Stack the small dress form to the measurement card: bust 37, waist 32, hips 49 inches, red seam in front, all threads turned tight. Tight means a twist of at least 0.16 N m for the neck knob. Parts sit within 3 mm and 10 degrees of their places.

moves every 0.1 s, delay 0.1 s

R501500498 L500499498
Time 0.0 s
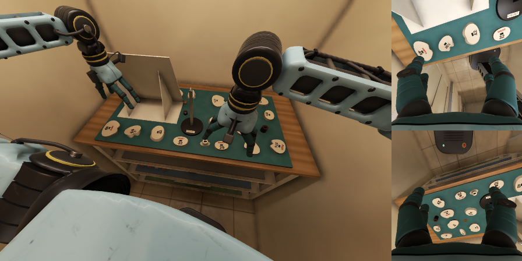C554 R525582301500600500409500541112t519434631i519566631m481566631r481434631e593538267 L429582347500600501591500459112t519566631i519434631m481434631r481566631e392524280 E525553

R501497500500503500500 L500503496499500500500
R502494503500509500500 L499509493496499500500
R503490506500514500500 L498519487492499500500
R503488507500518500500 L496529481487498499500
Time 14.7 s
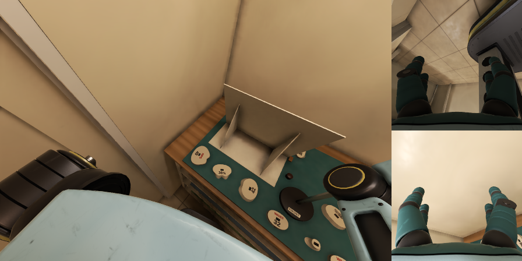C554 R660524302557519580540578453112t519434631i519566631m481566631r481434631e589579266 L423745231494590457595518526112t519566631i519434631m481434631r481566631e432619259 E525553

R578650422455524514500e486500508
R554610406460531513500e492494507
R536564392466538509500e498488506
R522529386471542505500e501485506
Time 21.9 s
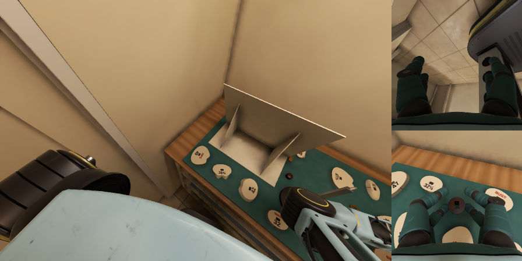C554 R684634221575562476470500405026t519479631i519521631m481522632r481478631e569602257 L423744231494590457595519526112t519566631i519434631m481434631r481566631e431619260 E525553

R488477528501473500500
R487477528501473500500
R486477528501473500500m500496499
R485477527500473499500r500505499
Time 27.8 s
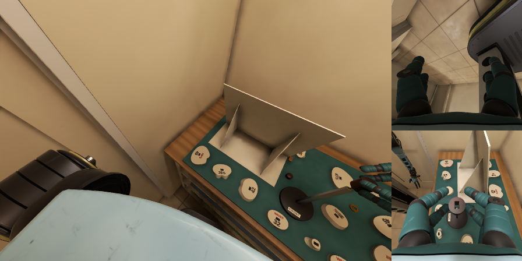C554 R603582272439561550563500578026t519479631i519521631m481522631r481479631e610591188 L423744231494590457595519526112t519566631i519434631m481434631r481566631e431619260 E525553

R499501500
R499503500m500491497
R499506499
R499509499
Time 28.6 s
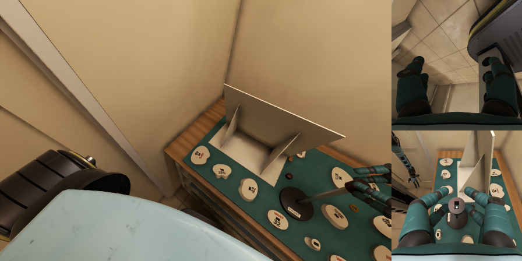C554 R603586272439561550563500578026t519479631i519521631m481522631r481478631e608592187 L423744231494590457595518526112t519566631i519434631m481434631r481566631e431619260 E525553

R499520500
R499528500
R499538500
R500548500
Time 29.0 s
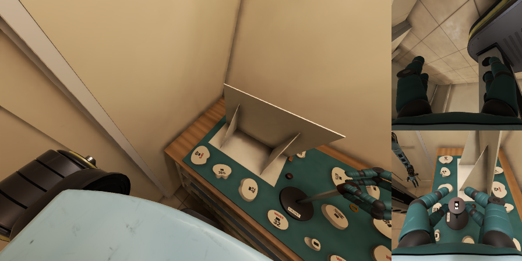C554 R603593272438561550563500578026t519479631i519521631m481522631r481478631e606595186 L423744231494590457595518526112t519566631i519434631m481434631r481566631e431619260 E525553

R500556500
R499561500
R499563500m500491498
R500563499
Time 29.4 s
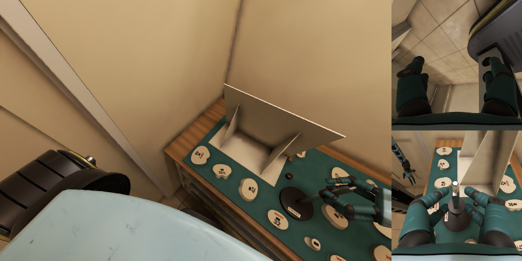C554 R603613272438561550563500578026t519479631i519521631m481521631r481478631e598601183 L423745232494590457595518526112t519566631i519434631m481434631r481566631e431619260 E525553

R500563499
R500560499
R499554500
R499545500
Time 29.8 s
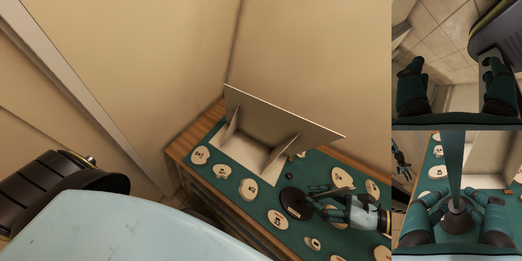C554 R603633272438561550563500578026t519479631i519521631m481521631r481478631e593604182 L423745231494590457595518526112t519566631i519434631m481434631r481566631e431619260 E525553

R499535500
R500523500t500488500i500512500m500504499r500497498
Rm500506499r500495498
R500503500500500499500t500491500m500508499r500493499
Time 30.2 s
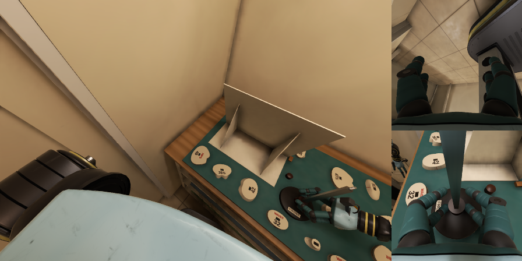C554 R603642272438561550563500578037t519473631i519526631m481523631r481477630e592606183 L423745231494590457595518526112t519566631i519434631m481434631r481566631e431619260 E525553

Rm500508500r500493501
Rm500506500r500494501
Rm500504501r500495501
hold
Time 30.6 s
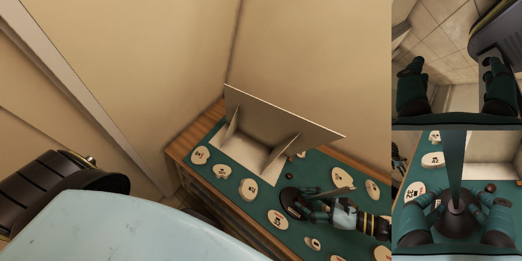C554 R603642272439561550563499578049t519467631i519533631m481532631r481468631e591606183 L423745231494590457595518526112t519566631i519434631m481434631r481566631e431619260 E525553

hold
R506493494t500488500i500512500m500512500r500488500
R513486489t500485500i500515500m500515500r500485500
R521477482
R527472477
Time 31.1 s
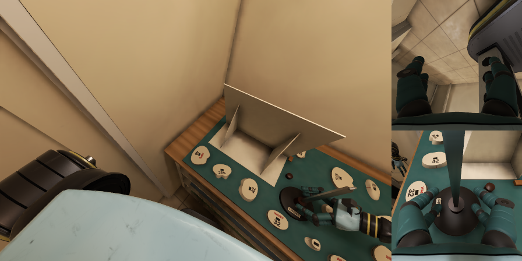C554 R606640270439561550563499578071t519455631i519543631m481543631r481457631e593604182 L423745231494590457595518526112t519566631i519434631m481434631r481566631e431619260 E525553

R530469474
R531468474
R527471477
R522476482
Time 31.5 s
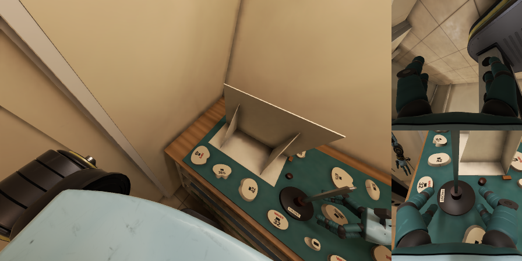C554 R615630262439561550563499578079t519452631i519547631m481547631r481453631e596600180 L423744231494590457595518526112t519566631i519434631m481434631r481566631e431619260 E525553

R513485489
R506492494
hold
hold
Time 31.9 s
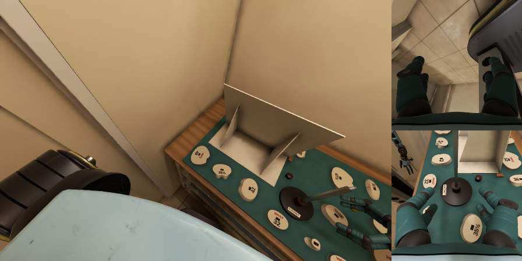C554 R620625258439561550563499578079t519452631i519547631m481547631r481453631e598599179 L423744231494590457595518526112t519566631i519434631m481434631r481566631e431619260 E525553

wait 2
R499499502500498499500
R498498505501494498500e509493503
R497496510502488496500e518487507
R498495513502481493500e528479511
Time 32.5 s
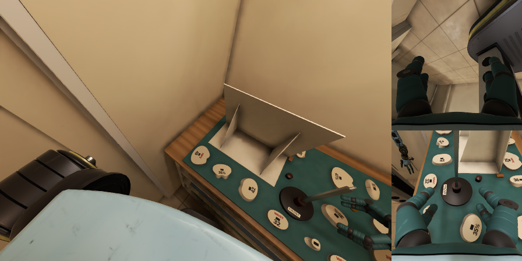C554 R620625259438562548560498580079t519452631i519547631m481547631r481453631e600597180 L423745232494590457595518526112t519566631i519434631m481434631r481566631e432619260 E525553

R499493514502475491500e536470515
R504492511501470488500e541459518
R511491503500468487500e542447518
R522489492498468485500e540436517
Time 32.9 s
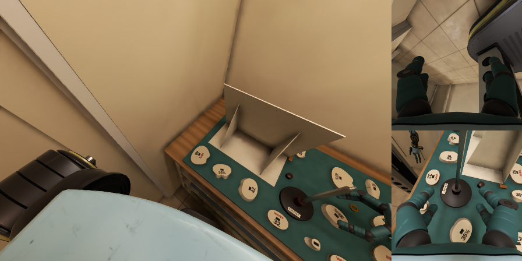C554 R620623263433567531535492593079t519452631i519547631m481547631r481453631e612585186 L423744231494590457595519526112t519566631i519434631m481434631r481566631e431619260 E525553

R536485477496471484500e535425514
R550477462494475483500e526417509
R563467445492481482500e516411502 Le500500500
R571455430492488481500e504410495
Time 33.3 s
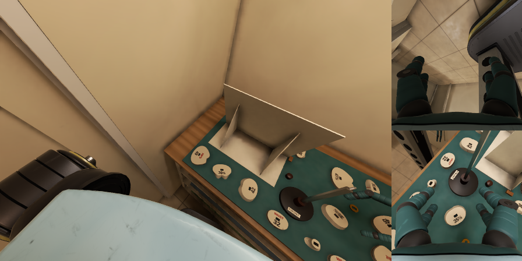C554 R629620257438578509505492600079t519452631i519547631m481547631r481453631e621568189 L423745231494590457595519526112t519566631i519434631m481434631r481566631e432619259 E525553

R573443417492494481500e491412489
R568433407494500481500
R557428402495504482500
R543428403497506483500e468439478
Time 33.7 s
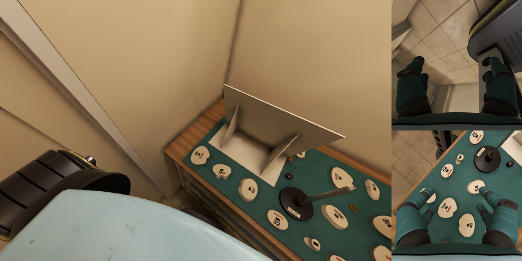C554 R653605234454589498494499600079t519452631i519547631m481547631r481453631e620540187 L422745231494590457595519526112t519566631i519434631m481434631r481566631e432619259 E525553

R529433410498507485500e467451479
R518444424498506487500e470462483
R509458442498505490500e477474487
R504474464498503494500e485484493
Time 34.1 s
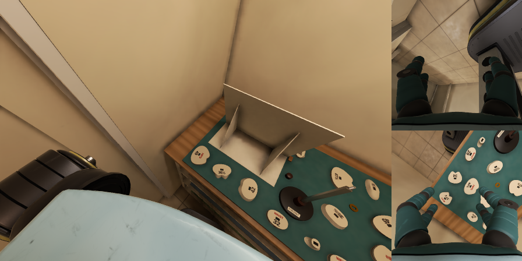C554 R666581202472596500502501600079t519452631i519547631m481547631r481453631e608520179 L423745232494590457595518526112t519566631i519434631m481434631r481566631e431619260 E525553

R501487482499502497500
hold
hold
hold
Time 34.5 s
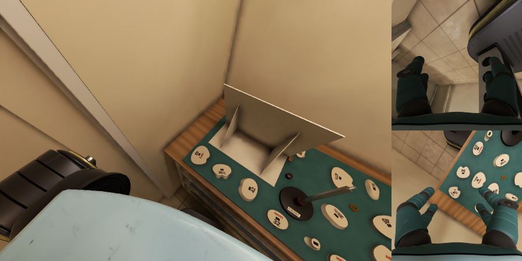C554 R667577195476597500505501600079t519452631i519547631m481547631r481453631e606518178 L423745232494590457595519526112t519566631i519434631m481434631r481566631e432619260 E525553

R498499501
hold
hold
R498499502
hold
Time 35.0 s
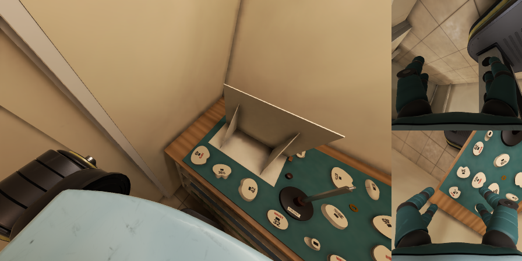C554 R667577195476597499505502600079t519452631i519547631m481547631r481453631e606518178 L423745232494590457595518526112t519566631i519434631m481434631r481566631e432619260 E525553

hold
hold
hold
R499499500 B500500502
B501501510
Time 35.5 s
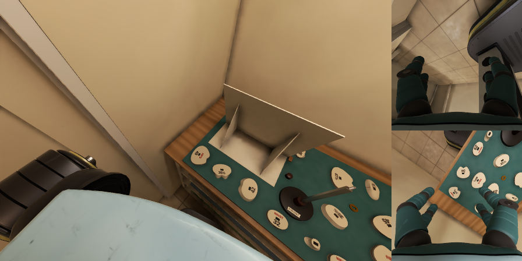C554 R667576196476597499505502600079t519452631i519547631m481547631r481453631e606518178 L423745232494590457595518526112t519566631i519434631m481434631r481566631e432619260 E525553

B502504524
B504506539
B505508552
B506509563
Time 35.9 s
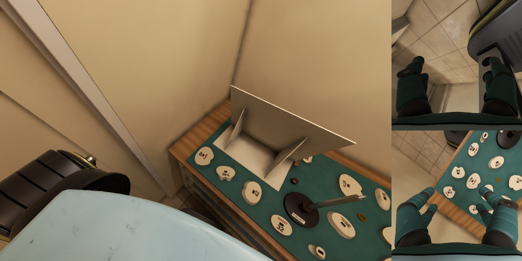C554 R667577196476597500505502600079t519452631i519547631m481547631r481453631e606518178 L422745232494590457595519526112t519566631i519434631m481434631r481566631e431619260 E525553

B506511571
B506511575
B506511576
B507511573
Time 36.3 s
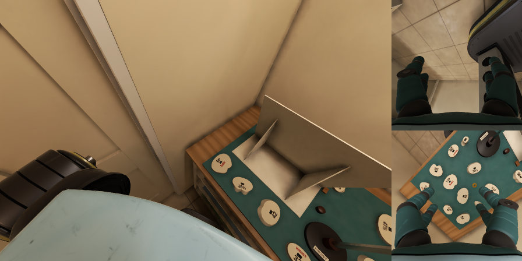C554 R667576196476597499505502600079t519452631i519547631m481547631r481453631e606518177 L422745232494590457595519526112t519566631i519434631m481434631r481566631e431619260 E525553

B506510567
B505509558
B504507547
B503505532
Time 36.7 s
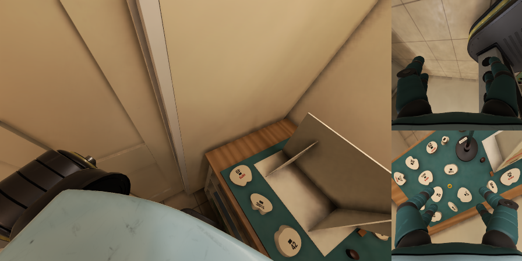C554 R667576195476597499505502600079t519452631i519547631m481547631r481453631e606518177 L423745231494590457595519526112t519566631i519434631m481434631r481566631e432619259 E525553

B502502517
B501501509
B502501515
B505502529
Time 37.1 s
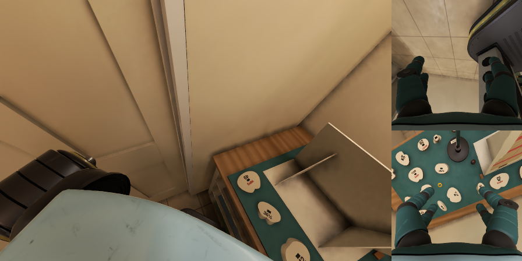C554 R667576195476597499505502600079t519452631i519547631m481547631r481453631e606518179 L423745232494590457595518526112t519566631i519434631m481434631r481566631e431619259 E525553

B507503544
B509505557
B510506567
B512506573
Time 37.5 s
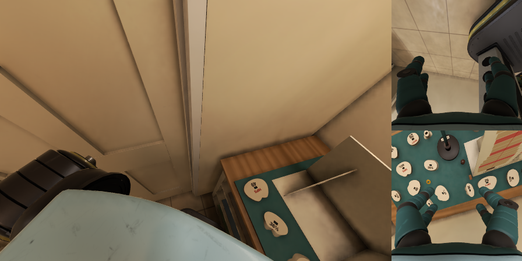C554 R667577196476597499505502600079t519452631i519547631m481547631r481453631e606518178 L422745232494590457595518526112t519566631i519434631m481434631r481566631e431619260 E525553

B512506575
B511507574
B510506571
B510505564
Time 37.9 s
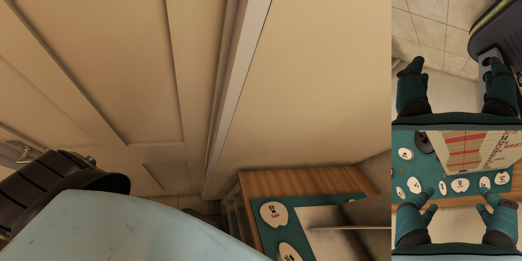C554 R667577195476597499505502600079t519452631i519547631m481547631r481453631e606518177 L422745231494590457595519526112t519566631i519434631m481434631r481566631e431619259 E525553

B509504554
B506504541
B504502526
B502501511
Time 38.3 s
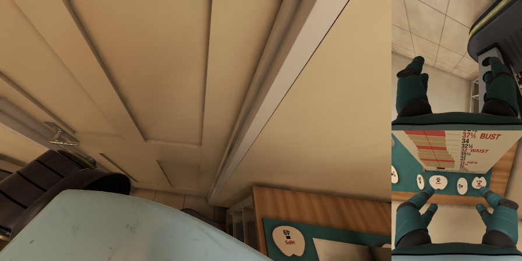C554 R667576195476597499505502600079t519452631i519547631m481547631r481453631e606518178 L422745231494590457595519526112t519566631i519434631m481434631r481566631e431619259 E525553

hold
hold
hold
hold
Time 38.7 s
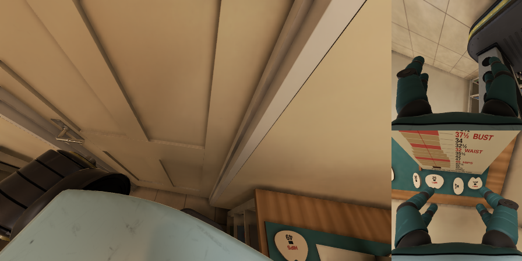C554 R667577195476597499505502600079t519452631i519547631m481547631r481453631e606518178 L423745232494590457595518526112t519566631i519434631m481434631r481566631e432619260 E525553

hold
R499511501
R499523500
R498540501
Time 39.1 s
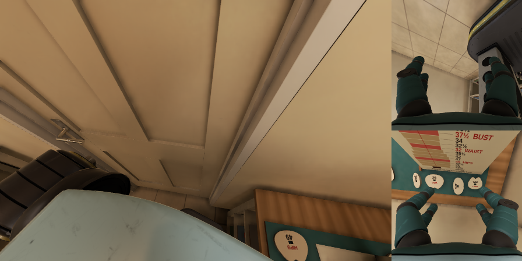C554 R667577195476597499505502600079t519452631i519547631m481547631r481453631e606518177 L423745232494590457595518526112t519566631i519434631m481434631r481566631e432619260 E525553

R498550501
R497558502e508515498
R496562502e510516500
R496564503e511518502
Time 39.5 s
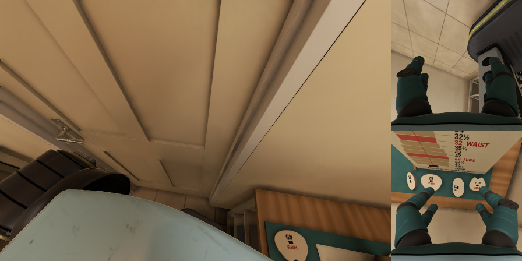C554 R667594196476597499505502600079t519452631i519547631m481547631r481453631e609524176 L423745232494590457595519526112t519566631i519434631m481434631r481566631e431619260 E525553

R495566503e513521503
R496566502
R496565502500499499500
R497561502
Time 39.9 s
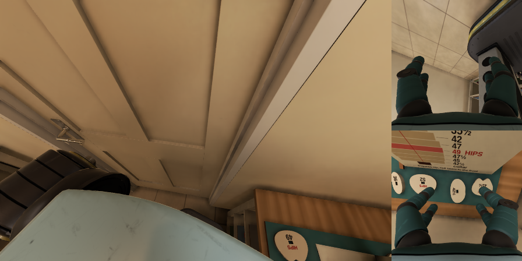C554 R666616196475597499505502600079t519452631i519547631m481547631r481453631e613531177 L423745232494590457595518526112t519566631i519434631m481434631r481566631e432619260 E525553

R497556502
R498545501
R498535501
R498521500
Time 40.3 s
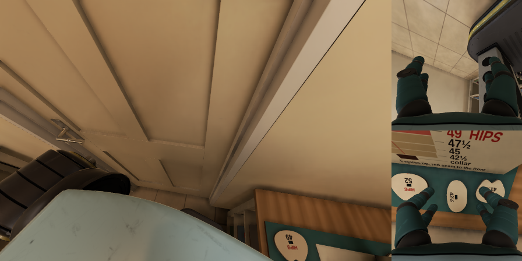C554 R665632197476597499504502600079t519452631i519547631m481547631r481453631e616538179 L422745232494590457595519526112t519566631i519434631m481434631r481566631e431619260 E525553

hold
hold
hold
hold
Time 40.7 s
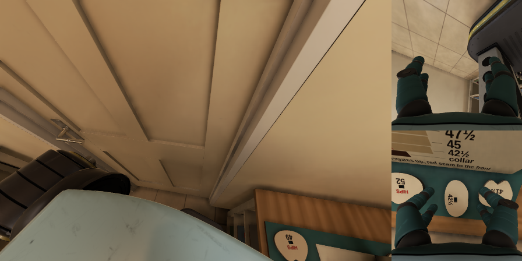C554 R665637197476597499504502600079t519452631i519547631m481547631r481453631e617541180 L422745232494590457595519526112t519566631i519434631m481434631r481566631e431619260 E525553

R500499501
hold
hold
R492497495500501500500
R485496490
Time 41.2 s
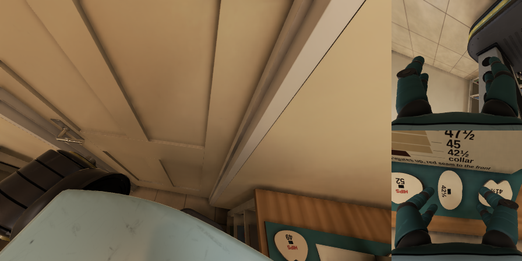C554 R665637197476597499504502600079t519452631i519547631m481547631r481453631e617541180 L423745232494590457595519526112t519566631i519434631m481434631r481566631e431619260 E525553

R481497488499502501500
R483500489499502501500
R489501493
R494501496
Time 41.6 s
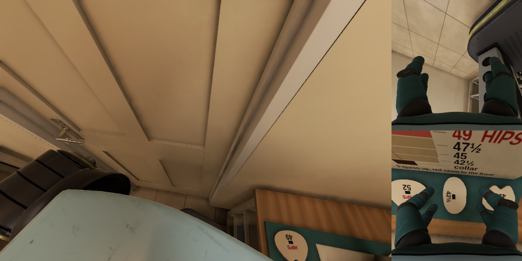C554 R661637194476597499505502600079t519452631i519547631m481547631r481453631e616537178 L423745232494590457595518526112t519566631i519434631m481434631r481566631e432619260 E525553

hold
hold
hold
hold
R499500500
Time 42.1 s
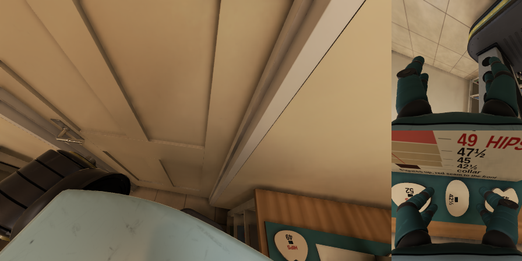C554 R659637193475597499506503600079t519452631i519547631m481547631r481453631e615536178 L423745232494590457595518526112t519566631i519434631m481434631r481566631e432619260 E525553

R500500500
hold
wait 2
R499508500
R498517500501500499500
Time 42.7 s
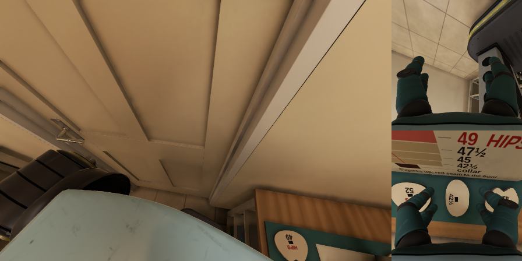C554 R660637193475597499506503600079t519452631i519547631m481547631r481453631e615536178 L423745232494590457595519526112t519566631i519434631m481434631r481566631e432619260 E525553

R498525500
R498529501
R499526501
R499522501
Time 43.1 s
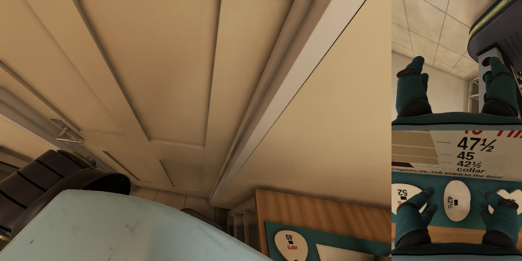C554 R659644193476597500506502600079t519452631i519547631m481547631r481453631e617540179 L423745232494590457595519526112t519566631i519434631m481434631r481566631e432619260 E525553

R499515500
R499510500
hold
R499502500
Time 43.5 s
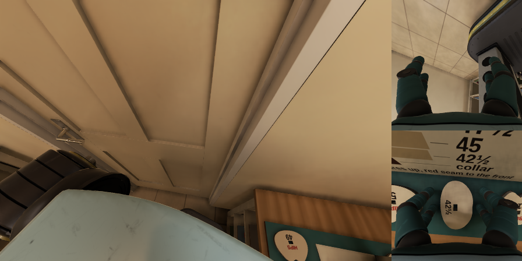C554 R659650193476597500506502600079t519452631i519547631m481547631r481453631e618544180 L423745232494590457595518526112t519566631i519434631m481434631r481566631e431619260 E525553

hold
hold
R500500501t500512500i500489500m500488500r500512500
R500498501
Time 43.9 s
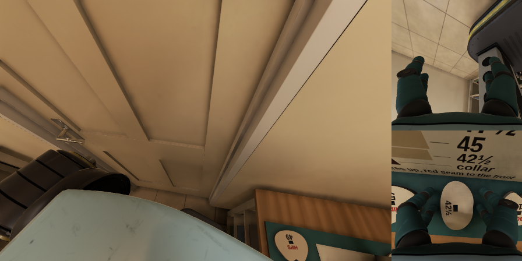C554 R660650193476597500506501600079t519452631i519547631m481548631r481453631e618545180 L423745232494590457595518526112t519566631i519434631m481434631r481566631e432619260 E525553

Rt500511500i500489500m500487500r500512500
R499498499t500512500i500488500m500487500r500499500
Rt500512500i500488500m500501500r500497500
Rt500512500i500488500m500501500
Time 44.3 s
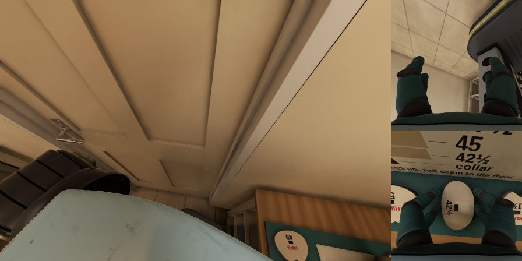C554 R659650193476597500506501600052t519467631i519535631m481540631r481462631e618544180 L423745231494590457595519526112t519566631i519434631m481434631r481566631e432619260 E525553

Rt500506500i500493500
R499499501t500501499i500498499m500498500r500501500
R499498501t500504499i500494499m500492500r500508500
R499495501t500506498i500492497m500489499r500511499
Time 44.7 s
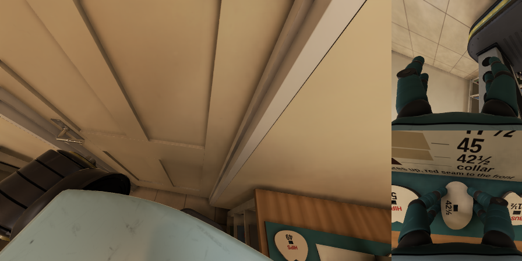C554 R659650193476597500506502600034t519476631i519526631m481540631r481459631e618544180 L423745232494590457595518526112t519566631i519434631m481434631r481566631e432619260 E525553

R499491500i500493498
R499488500m500490499r500508499
R499486500
R499486500
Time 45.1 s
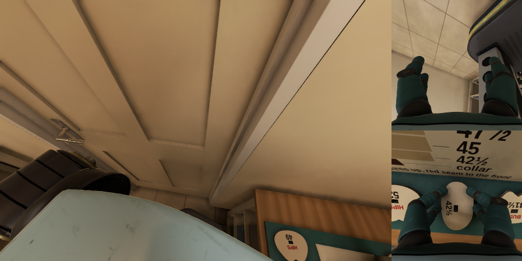C554 R659647193476597500506502600031t519477631i519524630m481539631r481462631e617542179 L423745232494590457595518526112t519566631i519434631m481434631r481566631e431619260 E525553

R499490500
hold
hold
hold
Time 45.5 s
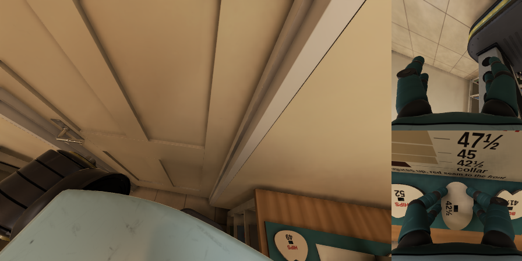C554 R659645193476597500506502600031t519477631i519524630m481539631r481462631e617540179 L423745232494590457595519526112t519566631i519434631m481434631r481566631e432619260 E525553

hold
R500486501500501500500
R500472501
R499454501500502500500
R498443502500502500500
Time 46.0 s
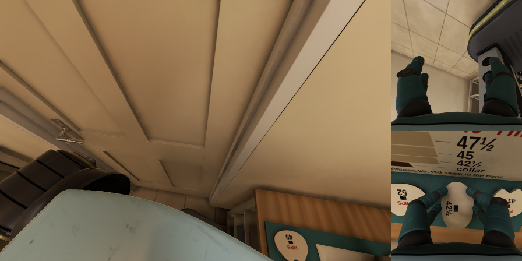C554 R659641193476597500507502600031t519477631i519524630m481539631r481462631e616538178 L422745232494590457595519526112t519566631i519434631m481434631r481566631e431619260 E525553

R498435503500503500500e482464494
R498431505500503501500e481464495 Le500500500
R497430508500504501500e481466497
R497429511500505501500e481469498
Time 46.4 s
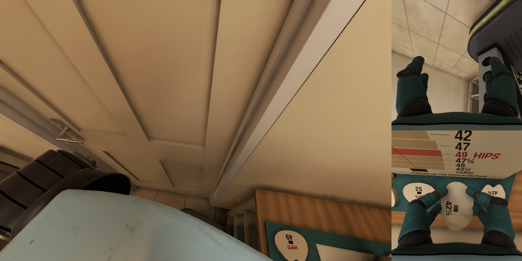C554 R659619194476597500510502599031t519477631i519524630m481539631r481462631e609524175 L423745232494590457595518526112t519566631i519434631m481434631r481566631e432619260 E525553

R496430516500506501500e481472499
R495432522500508501500e483474502
R492438532500511501500e486482501 Le498500501
R491447542501514501500e491490500
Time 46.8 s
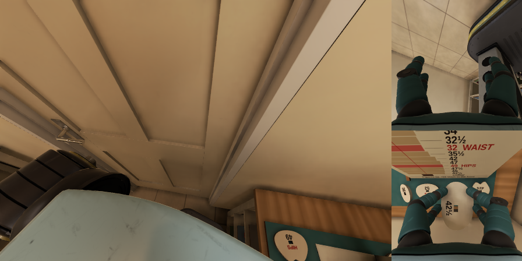C554 R658598199476597502517502599031t519477631i519524630m481539631r481462631e603516175 L423745232494590457595518526112t519566631i519434631m481434631r481566631e432619259 E525553

R489460553501517500500e498500498
R488471560501518500500e503502502
R488476561500518500500
R489477556500516501500
